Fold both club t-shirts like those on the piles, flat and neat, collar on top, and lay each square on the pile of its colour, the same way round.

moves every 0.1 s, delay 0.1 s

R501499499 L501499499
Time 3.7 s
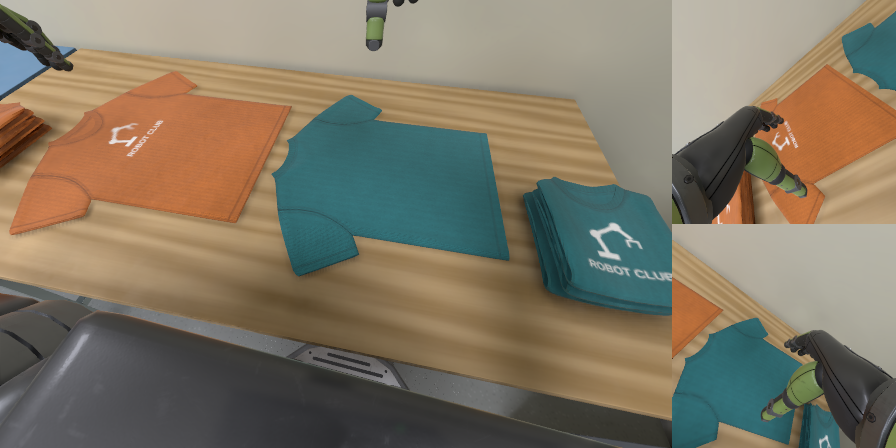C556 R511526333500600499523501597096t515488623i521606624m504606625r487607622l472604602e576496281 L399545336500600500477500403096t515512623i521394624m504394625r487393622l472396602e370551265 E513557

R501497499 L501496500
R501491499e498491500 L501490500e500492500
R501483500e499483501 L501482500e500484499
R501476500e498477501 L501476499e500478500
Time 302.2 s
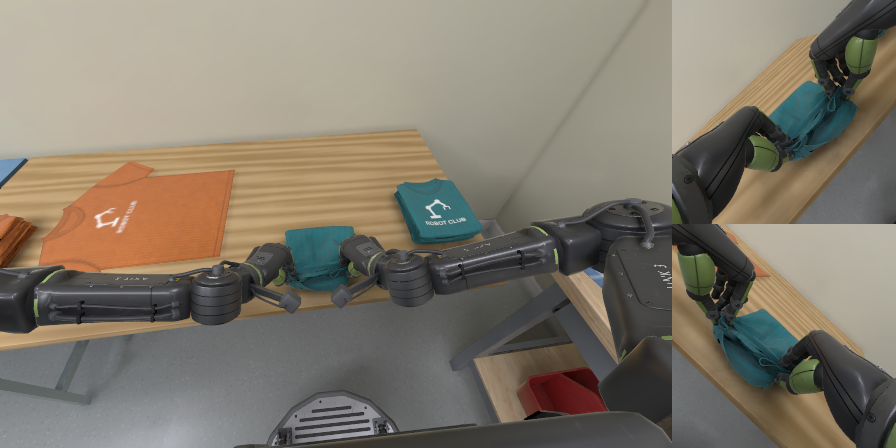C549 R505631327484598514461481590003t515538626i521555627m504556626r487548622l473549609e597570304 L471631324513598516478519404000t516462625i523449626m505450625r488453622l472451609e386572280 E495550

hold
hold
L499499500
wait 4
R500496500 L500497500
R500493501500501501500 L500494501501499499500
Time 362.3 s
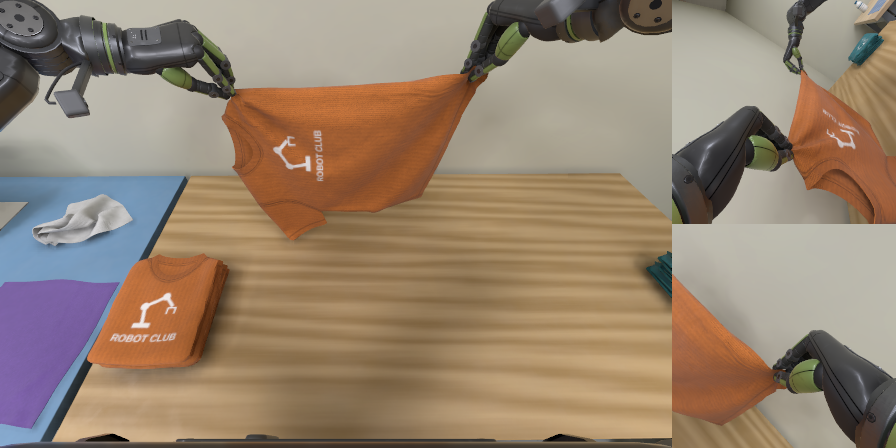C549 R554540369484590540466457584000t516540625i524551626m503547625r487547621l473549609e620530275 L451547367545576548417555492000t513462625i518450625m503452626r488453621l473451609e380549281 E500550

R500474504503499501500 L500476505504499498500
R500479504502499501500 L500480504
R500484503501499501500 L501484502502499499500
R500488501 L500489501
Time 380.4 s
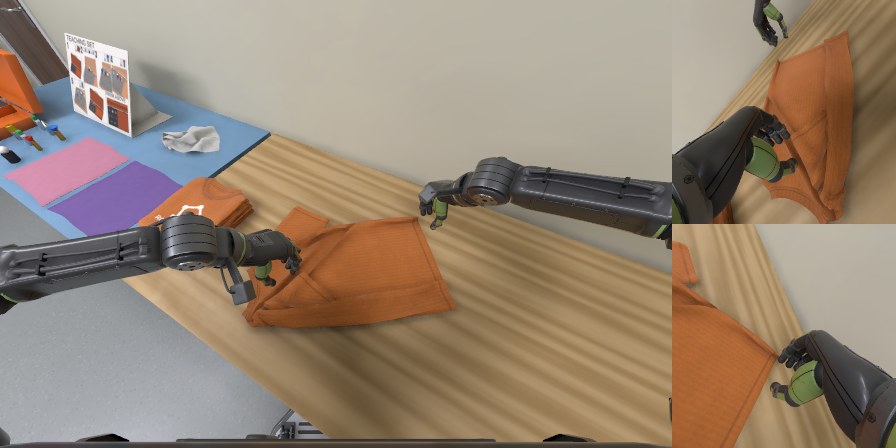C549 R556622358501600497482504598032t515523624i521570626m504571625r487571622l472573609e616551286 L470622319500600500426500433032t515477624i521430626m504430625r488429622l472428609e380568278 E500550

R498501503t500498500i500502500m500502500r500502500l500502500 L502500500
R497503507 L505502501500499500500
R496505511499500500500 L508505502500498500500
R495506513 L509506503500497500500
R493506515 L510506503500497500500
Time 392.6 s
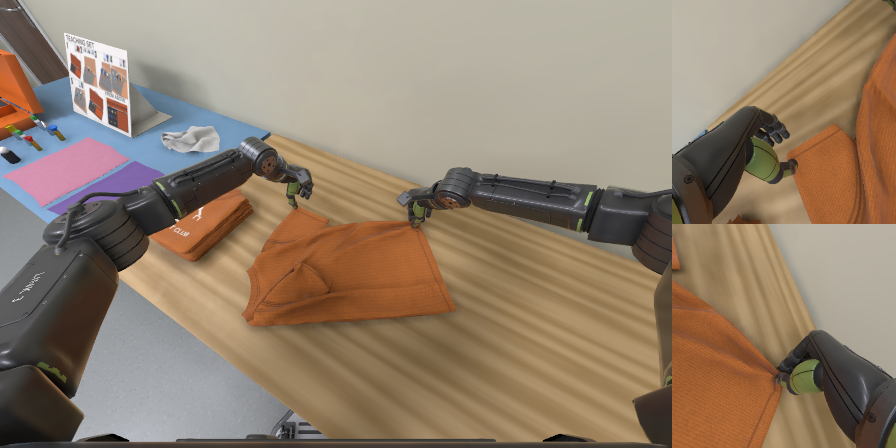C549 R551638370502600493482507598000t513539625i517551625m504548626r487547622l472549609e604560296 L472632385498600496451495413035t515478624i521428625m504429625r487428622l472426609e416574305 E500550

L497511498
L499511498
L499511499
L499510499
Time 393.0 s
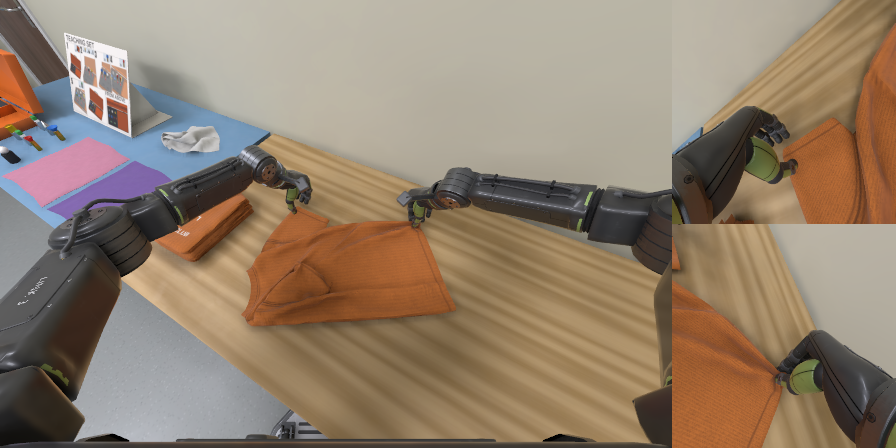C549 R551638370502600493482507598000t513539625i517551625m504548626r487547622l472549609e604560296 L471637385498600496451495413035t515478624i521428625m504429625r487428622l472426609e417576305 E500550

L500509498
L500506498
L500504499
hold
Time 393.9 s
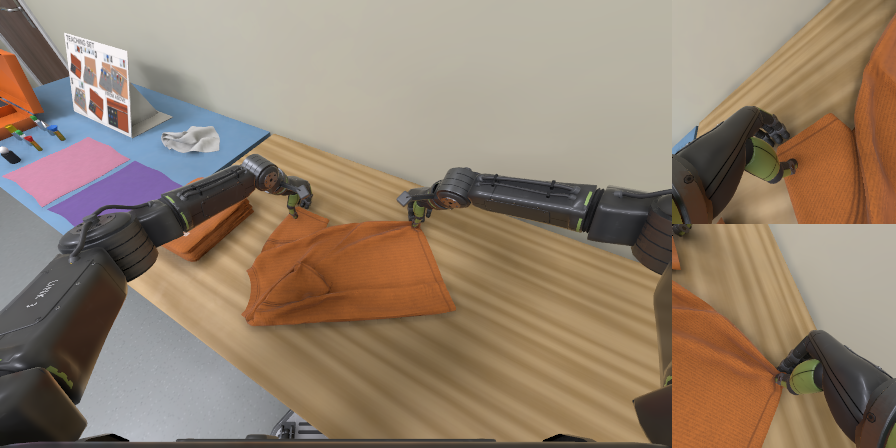C549 R551638370502600493482507598000t513539625i517551625m504548626r487547622l472549609e604560296 L471642385498600496451496413031t515476624i521430625m504430625r487431622l472429609e418579304 E500550

L497501496t500496500i500505500m500504500r500506500l500505500
L497501496m500504500r500506500l500505500
L498501496t500497500i500505500m500504500r500506500l500505500
L498501496499500501500t500497500i500505500m500504500r500506500l501505500
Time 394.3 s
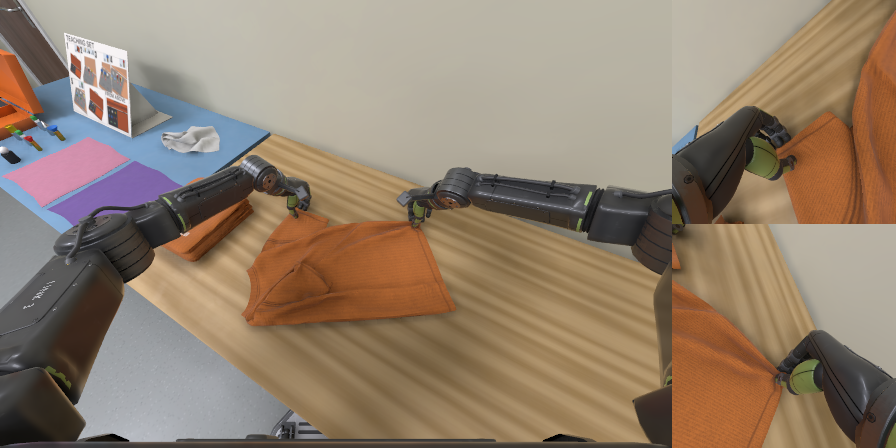C549 R551638370502600493482507598000t513539625i517551625m504548626r487547622l472549609e604560296 L471642384498600496451496413022t515472624i521434625m504435625r487439622l472435609e416579304 E500550

L497501495t500496500i500505500m500504500r500506500l501505500
L497501495t500496500i500505500m499504500r500506500l500505500
L497501496t500496500i500506500m499504500r500506500l500504500
L497501496t500496500i500506500m500505500r500506500l500504500
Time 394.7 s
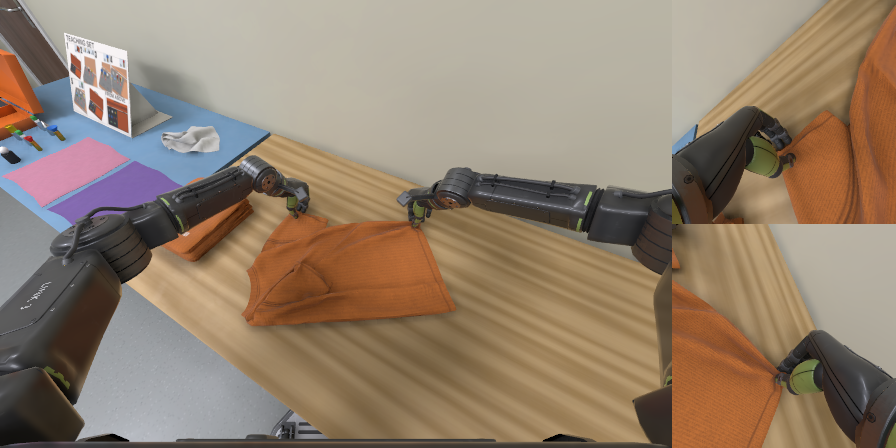C549 R551638370502600493482507598000t513539625i517551625m504548626r487547622l472549609e604560296 L470642383498600496451495413014t515468624i521439626m504440625r487446622l472441609e415579303 E500550

L497501496t500496500i500506499m500505500r500506499l500505500
Lt500496500i500507499m500505500l500505500
Lt500496500i500506500m500505500l500505500
Lt499495500m500505500l500505500
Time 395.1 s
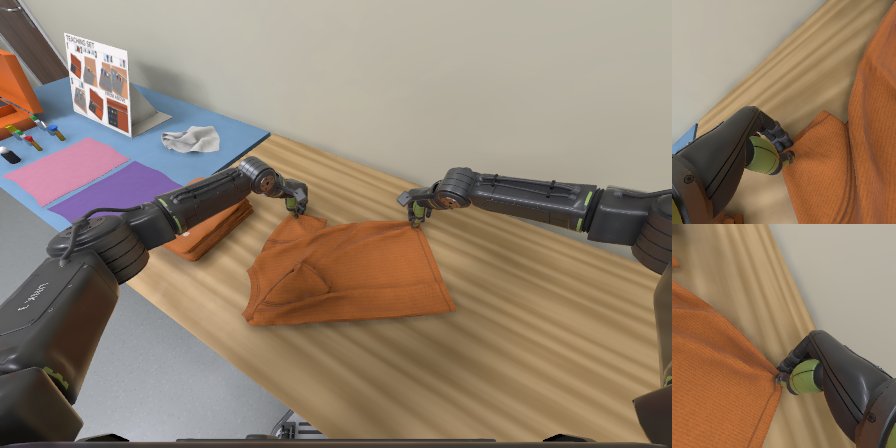C549 R551638370502600493482507598000t513539625i517551625m504548626r487547622l472549609e604560296 L470642382498600495451495413003t516464624i521447625m504446625r487452621l472447609e415579303 E500550

L499500498t499495500i500506499m500505500r500501500
R500498499501500500500 L499497498501500500500t500494500m500506500
R501497498 L498494498501499499500t500492499
R501496497503499501500 L497490497502499499500t501489497i499507498m501503499e492494498
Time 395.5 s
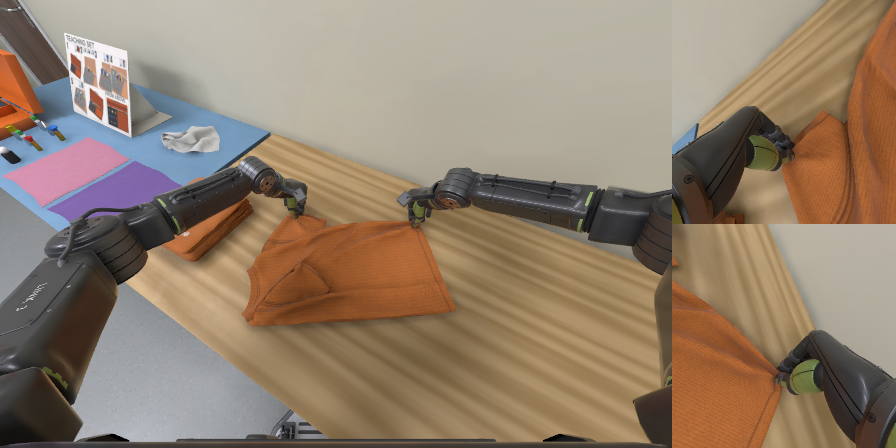C549 R551638370501600494482506598000t513539625i517550625m504548626r487547622l472549609e604560296 L469641382497600496451495413000t515463626i522450626m504450626r487453621l472451609e414579303 E500550

R501494497504499501500 L496486496503498499500t501481493i498511496m501505497
R502494497503499501500 L496484495503498498500t502475490i498515494m501507496
R502494497503499501500 L496484496502498498500
R502495497504499500500 L496485497502499499500
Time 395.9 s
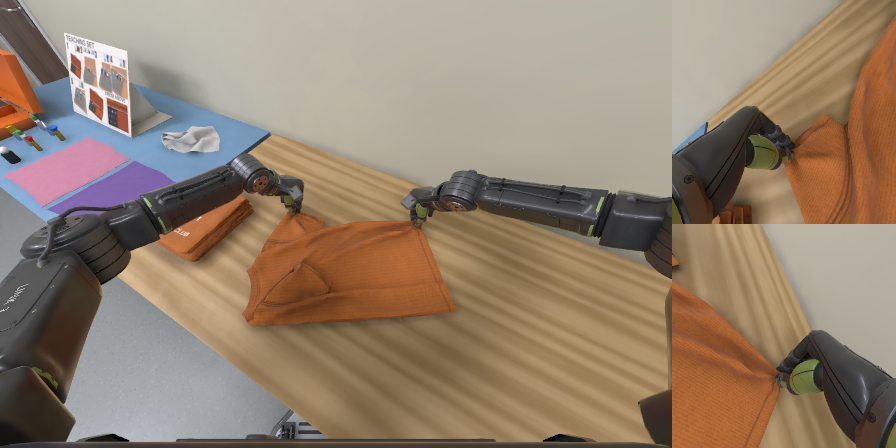C549 R552636369500600498480502598000t513539625i517550625m504548626r487547622l472549609e607560294 L468636381500600499453499412000t515460625i524451625m504451626r487453621l472451609e410577301 E500550

R502495497504499500500 L497485496503499499500i494511495
R502496498503499501500 L498488496
R501496498502499501500 L498491497501499499500
L499495498i500514494
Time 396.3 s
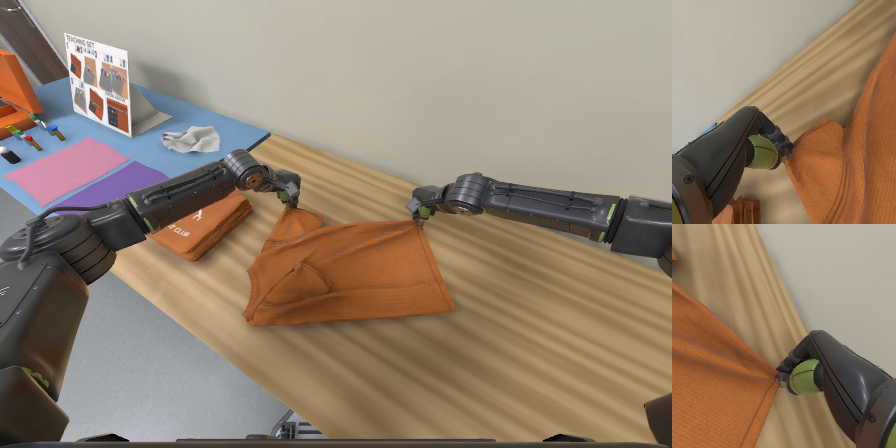C549 R553635369499600503479497598000t513539625i517550625m504548626r487547622l472549609e610560292 L467631380501600503454503411000t511459625i519450625m504449627r487453621l472451609e406575300 E500550

hold
hold
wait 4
R499499498
hold
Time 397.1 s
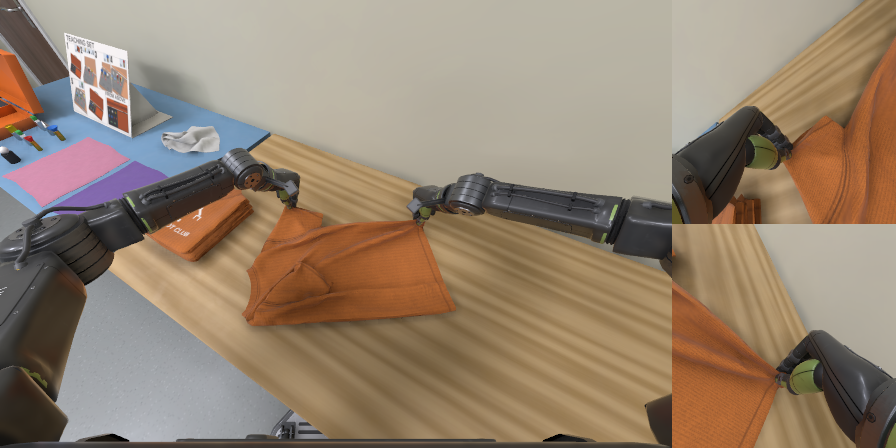C549 R553635368499600504479496598000t513539625i517550625m504548626r487547622l472549609e610560291 L467630380502600503455503411000t511459625i519451625m504448628r487453621l472451609e405575300 E500550

hold
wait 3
R500498498 L499496498501499500500
R500497497501500500500 L499492496
R500495496502500500500e502498498 L500486492502499499500
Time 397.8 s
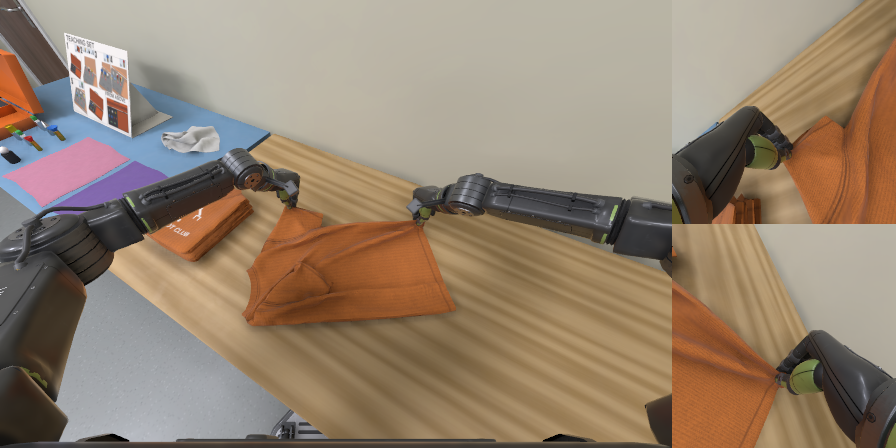C549 R553635368499600504479496598000t513539625i517550625m504548626r487547622l472549609e610560291 L467630379502600503455503411000t511459625i519451625m504448628r487453621l472451609e405575299 E500550

R500494494503500500500e504498496 L500481488503498499500
R501494492504500501500e506499494 L500477484503498499500
R501494490504500501500 L501477481503498498500
R501493490504500501500 L502478479503497498500
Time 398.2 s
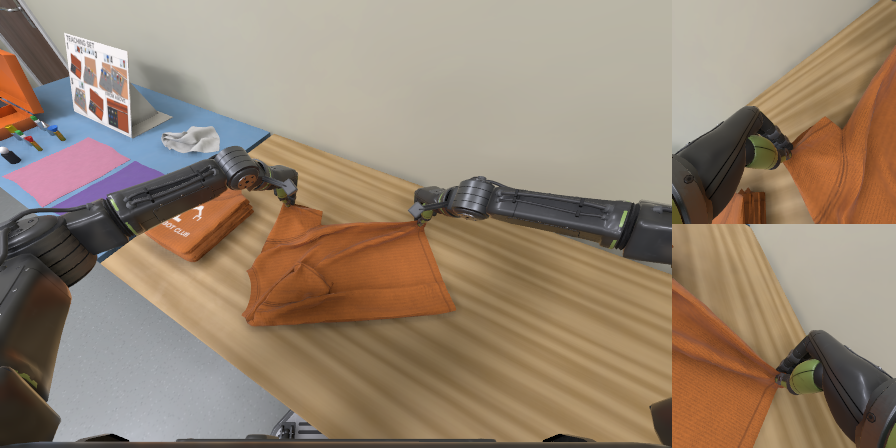C549 R553633366499600508479492597000t513539625i517550625m504548626r487547622l472549609e612559289 L467623375503600507457507410000t511459625i519451625m504448628r487453621l472451609e400573297 E500550

R501494491504500501500 L501481477502497499500e487493492
R501496490504499501500 L501484474502497499500
R501496489505500501500 L501485473503497499500
R500495489505500501500 L502488470503497499500
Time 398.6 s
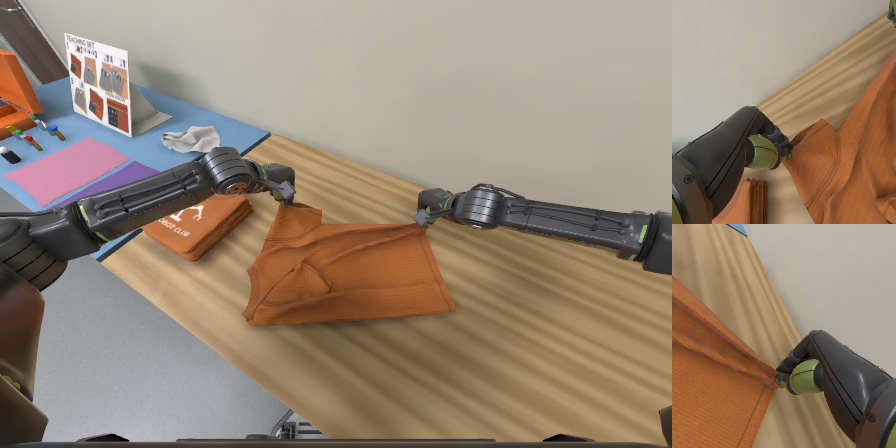C549 R554631363497599514479486597000t513539625i517550625m504548626r487547622l472549609e616560285 L468615366505599511462512408000t511459625i519451625m504448628r487453621l472451609e394570293 E500550

R500496489504500501500 L502489469502498499500
R501497489504500501500 L502492469502498499500
R501498489504500501500 L502495470502497499500
R501500489504500501500 L502500470502497499500
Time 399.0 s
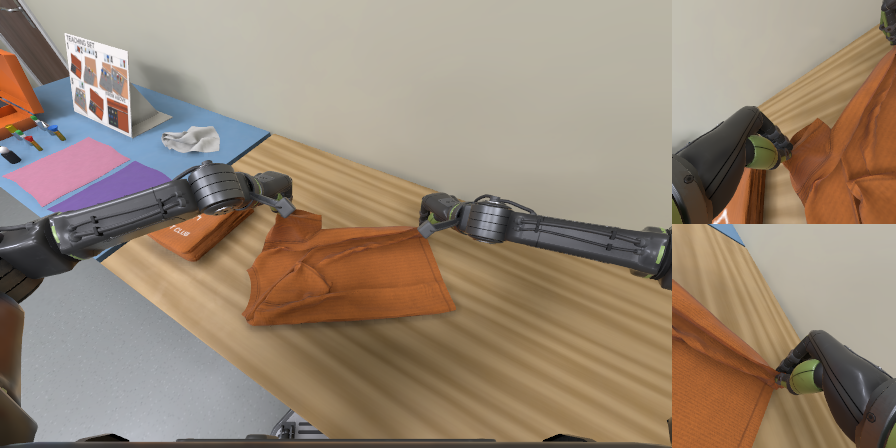C549 R554630359495598520479479596000t513539625i517550625m504548626r487547622l472549609e619562280 L469611353505599515465516408000t511459625i519451625m504448628r487453621l472451609e389571289 E500550

R501501488504500501500 L502505471502498499500e493504491
R501502488505500500500 L502510471502498499500
R501503488505500500500 L502513471501498499500
R501505489504499501500 L502515472501498499500
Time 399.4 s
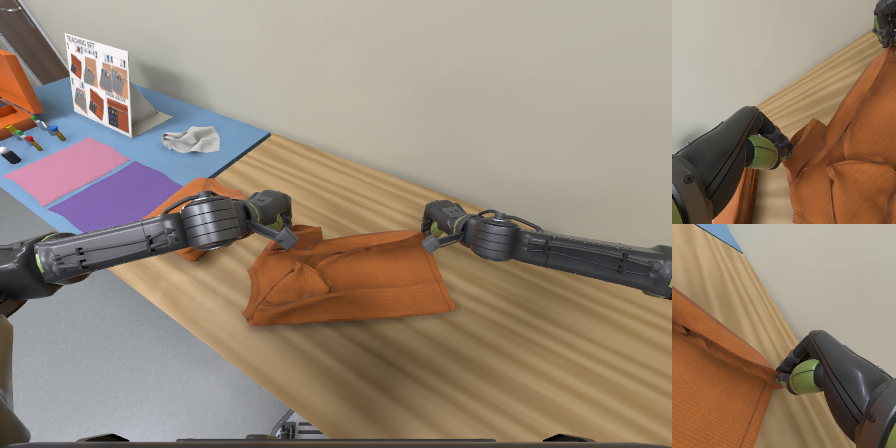C549 R555630354495596526480473594000t513538625i517550625m504548626r487547622l472549609e622564275 L470613341506598519469520407000t511459625i519451625m504448628r487453621l472451609e387574284 E500550

R501505489504500501500 L502516474502498499500
R500506490504500501500 L502518476502498500500
R501506490504500501500 L501519478502498500500
R501507491504500501500 L502520480502498499500
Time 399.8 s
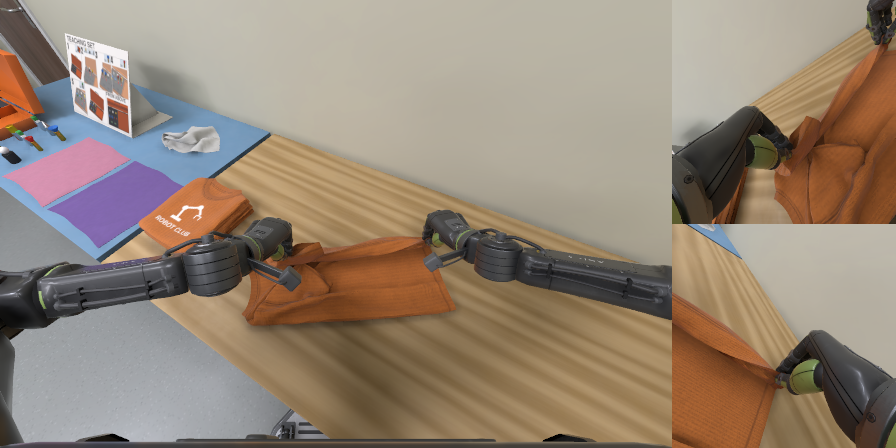C549 R555633350493594532480467592000t513538625i517550625m504548626r487547622l472549609e623567272 L471620330506597522472523407000t511459625i519451625m504448628r487453621l472451609e386580280 E500550

R500508491504500501500 L501522481
R499508492504500501500 L501522484501499500500e502512493
R500507493504500501500 L501519487501498500500
R500505495 L501513492
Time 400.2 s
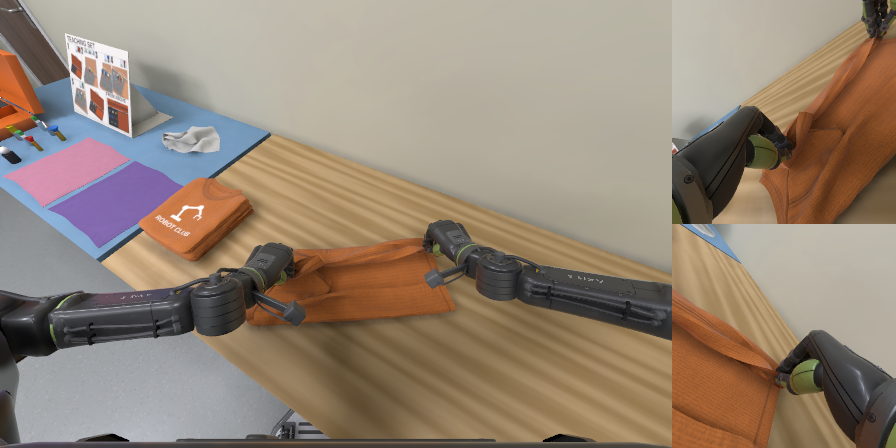C549 R555636347492592538480461590000t513538625i517550625m504548626r487547622l472549609e624570268 L472630323507597524474525407000t511459625i519451625m504448628r487453621l472451609e386586276 E500550

R500503497 L500508495
R500501499 L499504497
hold
hold
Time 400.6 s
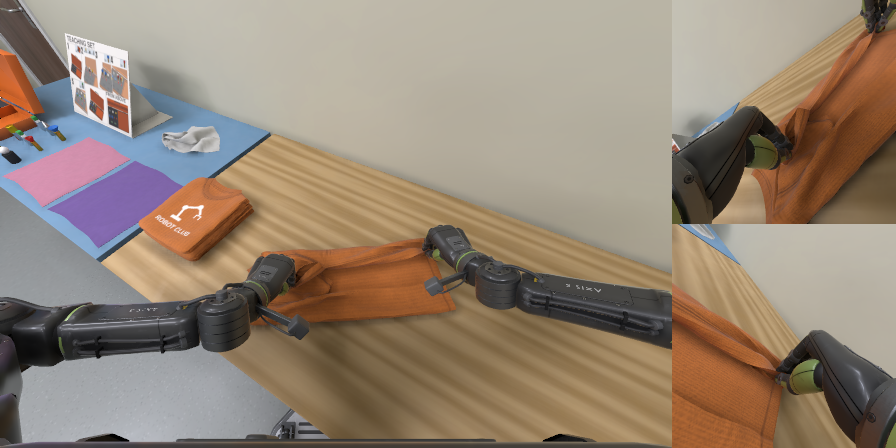C549 R556638346491591539481460589000t513538625i517550625m504548626r487547622l472549609e624572267 L472634320506597525475525406000t511459625i519451625m504448628r487453621l472451609e387589275 E500550

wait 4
R500499497 L500500498499500500500
R500500494499500499500 L500500497498500500500
R500500493498500499500 L500500496497500501500
R500500494498500500500 L500501496497500501500
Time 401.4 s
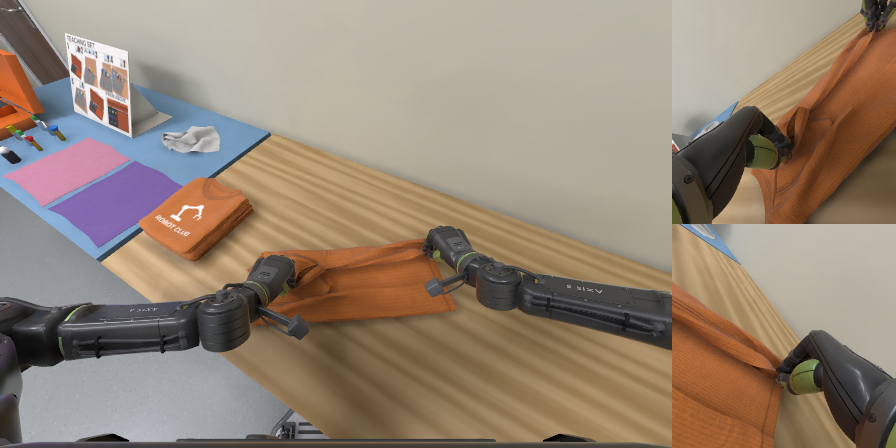C549 R556638345492592539481460590000t513538625i517550625m504548626r487547622l472549609e624572267 L472635320506597523475524406000t511459625i519451625m504448628r487453621l472451609e387589275 E500550

R500499496
R499499497
hold
hold
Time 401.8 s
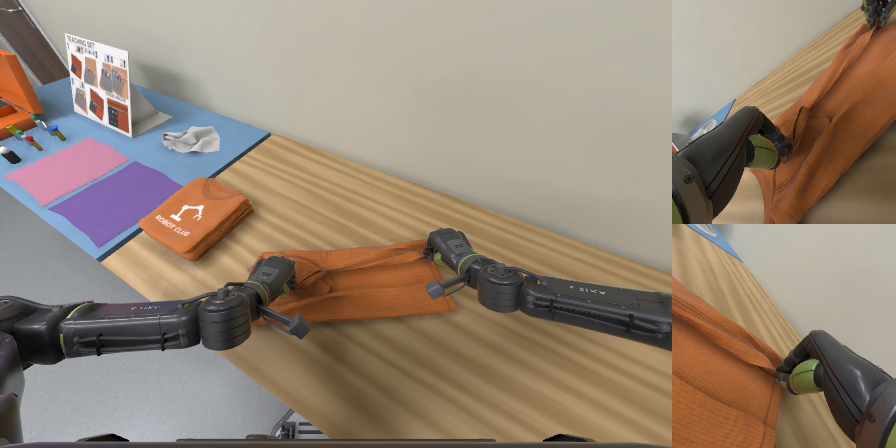C549 R556639343492593537481462590000t513538625i517550625m504548626r487547622l472549609e625571266 L472635319505598520475521405000t511459625i519451625m504448628r487453621l472451609e387589275 E500550

hold
hold
R500500498497500499500t504524491i502486495 L500500497498499500500
R500500496493500498500t504516494i503493497m500499498r500505501l499505501 L500501495496499501500t505487494i501506497m500503496r500495501l499495501
R499500495491500498500t502500498i502509501m500510499r500510500l499512501e499490508 L501501494495499501500t504503499i502492501m500490500r500489501l499487501
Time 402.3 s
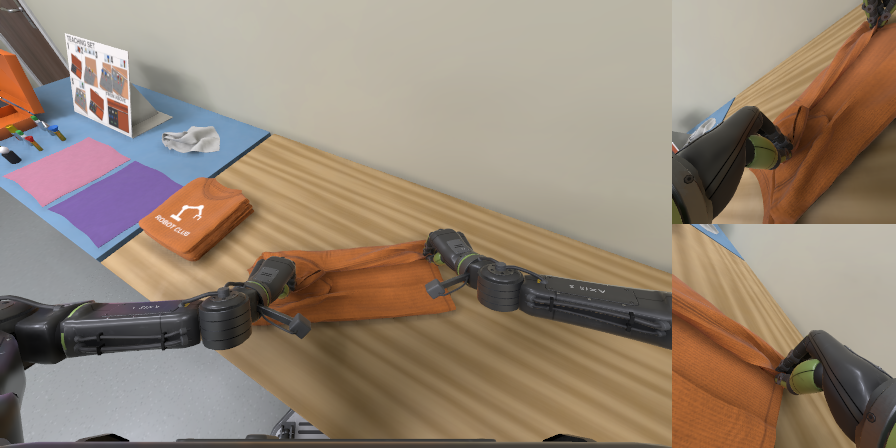C549 R556639343493594534480465592000t514538625i519549625m504548626r487547622l472549609e625571267 L472635318505598518476519405000t511459625i519451625m504448628r487453621l472451609e388589275 E500550

R499500493490500498500t501490499i501517502m500517500r500522502l500518500 L501501493494498502500t504514500i502485500m500487499r500480501l500479501
R500500493490500498500t501488499i500518501m500516500r500515500 L501501493494498502500t504517501i501483501m501488499r500486500l501485500
R500500492490500498500i500515499m500511500r500510499l501507499 L500500492494498502500i500485499m500490498r501492499l501493499
R500500490490500498500t500495500i500507498r500503499l501505499 L501500492493498501500t500506500i500493500m500495499r500495499l501496499
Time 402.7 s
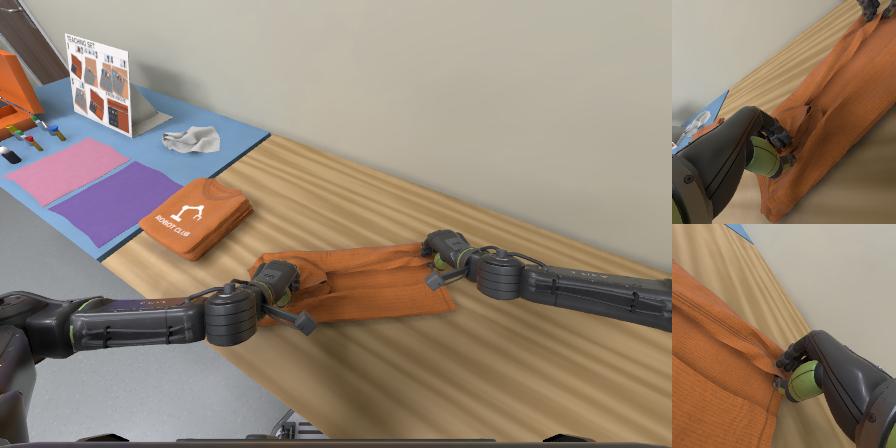C549 R556640340495598520479480596020t515529624i521564627m504564625r487566623l472567610e624567269 L473637315502599510478510403022t515472625i521436626m504435626r487435622l472432610e390590277 E500550

R499499490490500497500i500501499 L502500491493498501500t500501500r500496500
R499499491491500498500 L501500492494498501500
R499499491492500498500 L500499493495499501500i500501500
R500494494495500499500 L500495495496500501500
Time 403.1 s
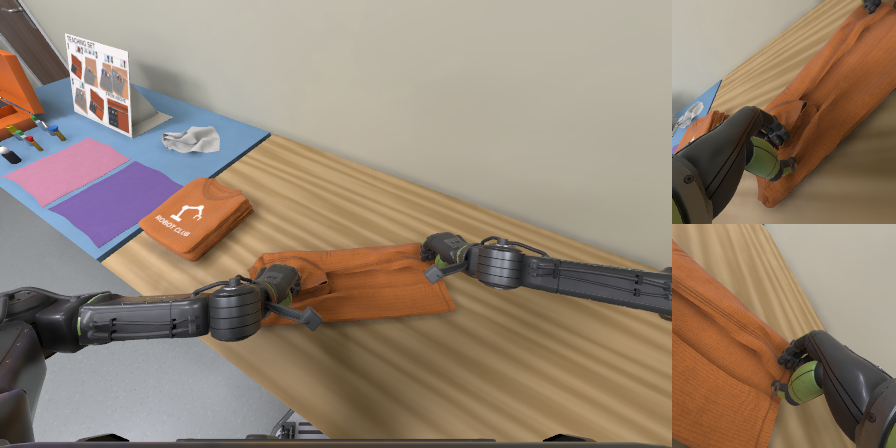C549 R556640335498600506479494598026t515526624i521567625m504567625r487568622l473570609e624565271 L473637312500600500481501402029t515475625i521431625m504432625r487431622l473429609e392590279 E500550

R499488497 L500489497
R500479499498500499500 L500480498499502500500e500489509
R500472498497500499500 L500472499499504500500
R497467499e502484500 L500470502500506500500
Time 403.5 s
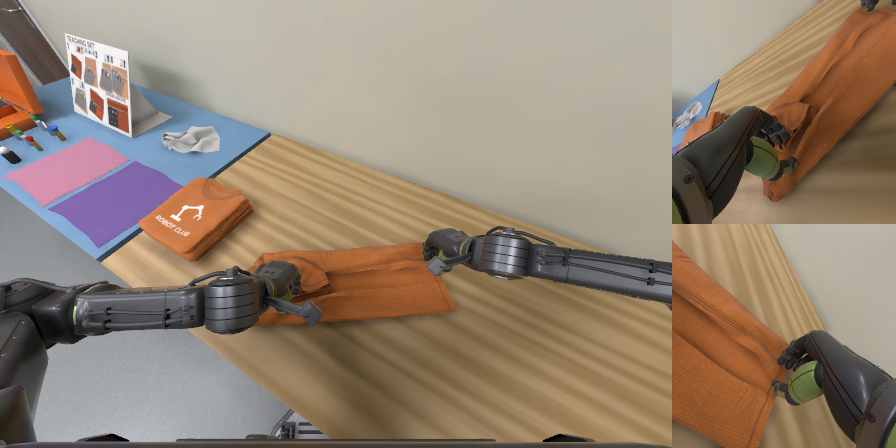C549 R556634334500600501478499598026t515526624i521567625m504567625r487568622l473570609e624562272 L474631311500600497479497402029t515475625i521432625m504432625r487431622l473429609e392588282 E500550

R495467500 L502470506501509500500
R493468502 L505471512501511500500
R491469503 L507473517501511500500
R489470505 L509475522501510499500
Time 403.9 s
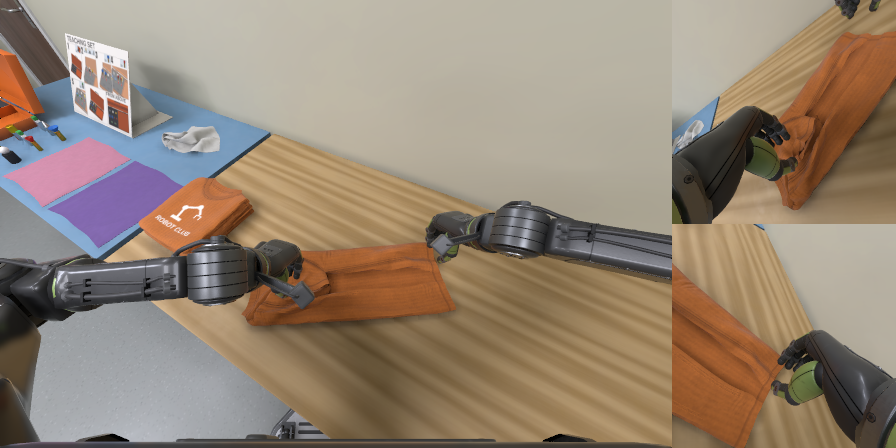C549 R554620335500600500478500598026t515526624i521567625m504567625r487568622l473570609e625556272 L475618315499600498466498406029t515475625i521432625m504432625r487431622l473429609e391581286 E500550

R488473505 L510478525501510499500
R489479504 L509484520501507499500
R492487502 L506490513501504500500
R496493500 L502494506501502500500
